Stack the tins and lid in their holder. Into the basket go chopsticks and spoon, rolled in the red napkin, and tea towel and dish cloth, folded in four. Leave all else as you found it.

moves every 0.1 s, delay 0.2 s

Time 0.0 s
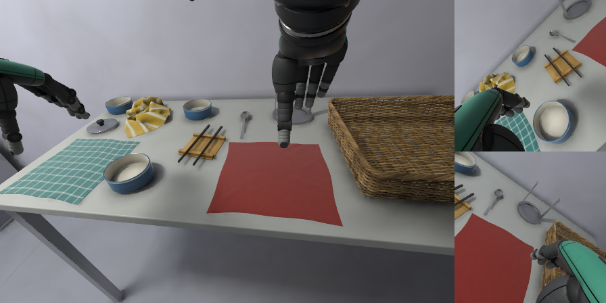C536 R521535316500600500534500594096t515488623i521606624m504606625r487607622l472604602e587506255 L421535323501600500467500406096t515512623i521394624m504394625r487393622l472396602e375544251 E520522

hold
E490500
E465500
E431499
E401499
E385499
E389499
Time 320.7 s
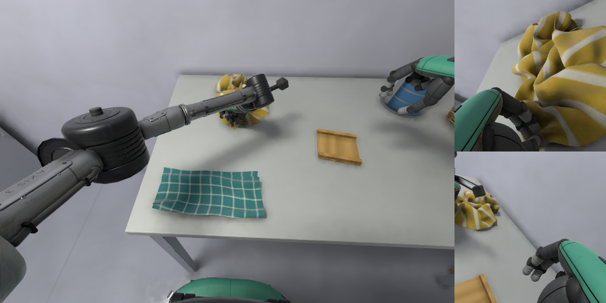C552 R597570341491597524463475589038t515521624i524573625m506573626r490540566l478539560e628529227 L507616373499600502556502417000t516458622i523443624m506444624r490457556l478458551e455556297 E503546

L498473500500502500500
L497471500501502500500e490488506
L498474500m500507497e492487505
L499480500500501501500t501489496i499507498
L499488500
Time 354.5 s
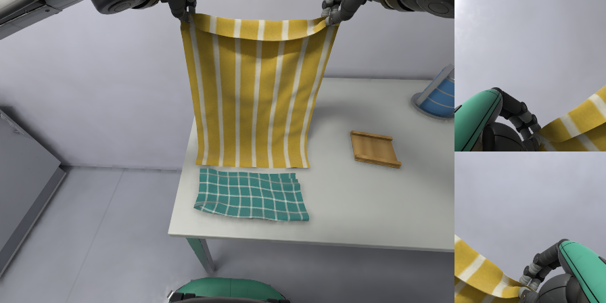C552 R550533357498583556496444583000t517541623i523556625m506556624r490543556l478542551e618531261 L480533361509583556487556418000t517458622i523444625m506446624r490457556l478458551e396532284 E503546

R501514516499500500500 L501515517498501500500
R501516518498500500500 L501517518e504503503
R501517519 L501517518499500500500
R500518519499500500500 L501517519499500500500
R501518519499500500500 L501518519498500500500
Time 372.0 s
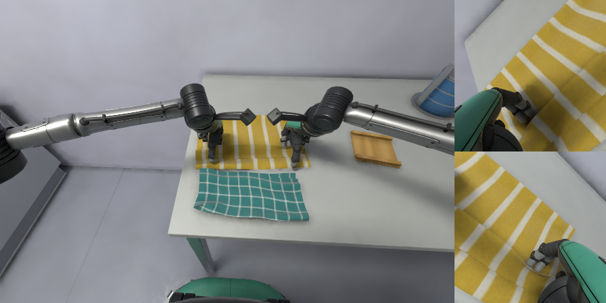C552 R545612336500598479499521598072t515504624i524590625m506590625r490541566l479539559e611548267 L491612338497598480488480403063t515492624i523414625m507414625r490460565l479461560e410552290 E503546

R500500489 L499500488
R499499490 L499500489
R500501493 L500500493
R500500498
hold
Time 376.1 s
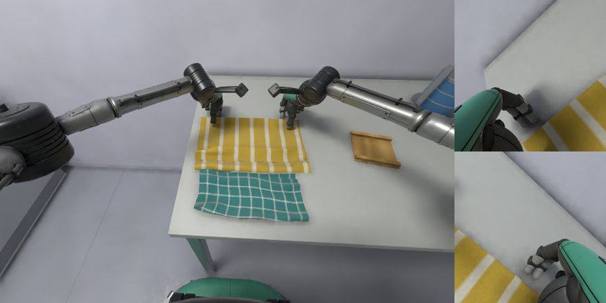C552 R551616375500600496498504600044t515517624i524576625m506576625r490540567l478539560e596552281 L490616377499600496487496401043t515482624i523424625m506424625r490460566l478461560e425553296 E503546

L500502499
hold
hold
Rt500503500i500498500m500498500 Lt500497500i500502500m500502500
Rt500509500i500492500m500492500 Lt500492500i500507500m500508500
Rt500502500i500499500m500499500r500500499 Lt500498500i500500501m500501500l501500499
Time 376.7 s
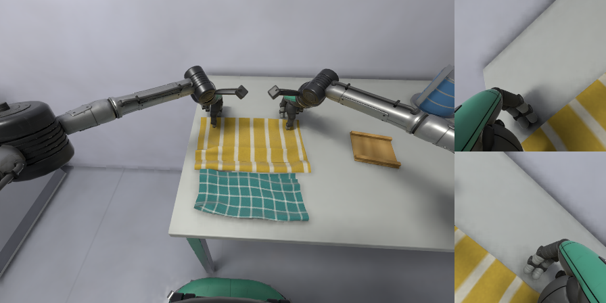C552 R551616375500600497498503600043t515518624i524576625m506576625r490540567l478539560e596552281 L490616377500600497487497401042t515482624i523425625m506424625r490460566l478461560e425553297 E503546

Rt500506499i500497499m500498499r500500498l501500498 Lt500495499i500503500m500502499r500500499l501500498
Rt500510498i500495499m500496499r500500497l501500497 Lt501490498i500505499m500504499r500500497l501500497
Rr500500497
Rr500500497l501500497 Lt500493499r500500497l500500497
R500501499t500504499i499496500m500498500r500500497 Lt500496500i500504500m500503500r500500497
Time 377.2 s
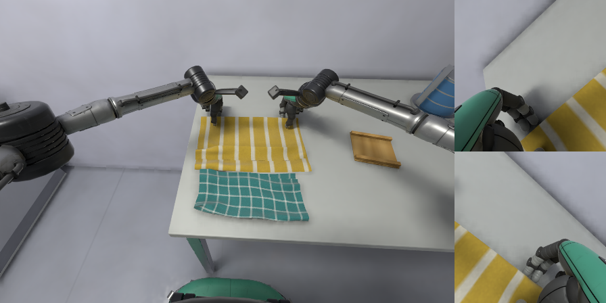C552 R551617375500600497498503600024t515530623i524569625m506569624r490540564l479539557e596552281 L490616377500600497487497401024t516470623i524431625m506432624r491460564l479461557e425553297 E503546

Rt500503500m500498500r500500497l501501498 Lt500497500l500500498
Rt500503500i500497500m500498500r500500497l500500498 Lt500497500i500504500m500503500r499500497l501499498
Rt500503500i500497500m500497500l500500498 Lt500497499i499504499m500503499r499500497l501499498
Rt500503500i500497500m500497500r500501497l500500498 Lt500497499m500503499l500499498
Rt500503500i500497500l500501498 Li500503500r500499497l500500498
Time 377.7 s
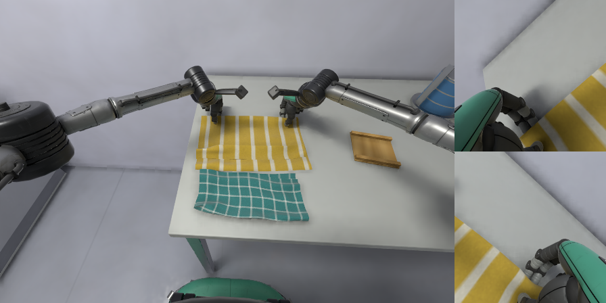C552 R551617375500600497498503600016t516535623i523565625m506565624r490540560l479539554e596552281 L490616377500600497487497401015t516465623i523435624m506436624r490460559l479460554e425553297 E503546

Ri500497500m500498500r500501498 Ll500499498
Rt500500501r500501499l500501499
Rt500499500r500501500l500501500 L500501500t499500501m500500501r500498499l500499499
Rt500498500r500501501l500500501 Lt499502501i500499500
Rt500498500i500499500r500500503l501499503 Lt499503502r500499501l500500501
Rt500498501m500500501r500499503l501499503 Lt500503501i500499501r500501503l501501503
Rt500498501m500501501r500499503l501499503 Lt500503501r500501504
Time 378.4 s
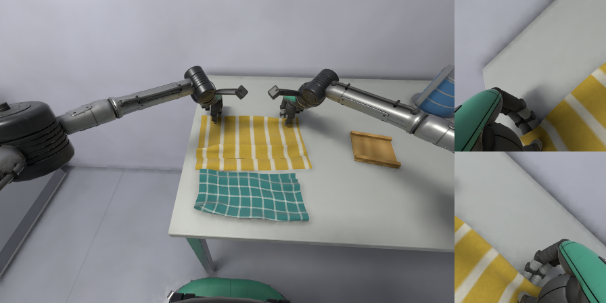C552 R551616375500600497498503600012t516535623i523562625m506562624r490542558l478541552e596552281 L490616377500600497487497401011t516464623i523438624m506438624r490458556l478459551e425553297 E503546

Ri500500501r500499503l500500502 Lr500501504l501501503
Rl500500502 Lt500503501m500500501r500501503l500501503
Rr500500502l500500502 Lt500507501i501496501m500497501r500501505l500501505
Rr500500502 Lt499508501i501495501r500501505
Rm500499500 Lt499508501r500500502l500500502
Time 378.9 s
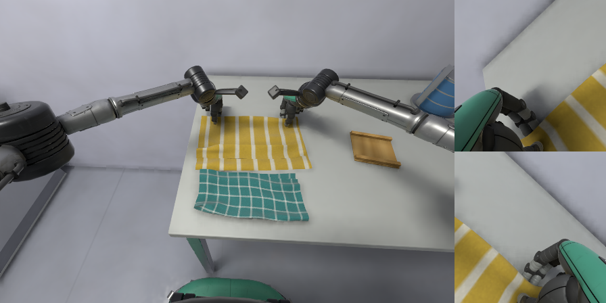C552 R551616375500600497498503600014t516534624i523562626m506563625r490540563l479540557e596552281 L490616377500600497487497401014t515467624i523438625m506437625r490459562l479460556e425553297 E503546

Rl500500501 Li500495501r500500501l500500501
Rt500504499i500498499m500497499 Lt500495500i500503500m500505500
Rt500510497i500495498m500495498r500500498l500500499 Li500504500
Rt501516495i499492497m500493497r500500497l501500498 Lt500494500i500505500m500505500
Rt501515495i499492498m499494498 Lt500495500i500505500m500505500
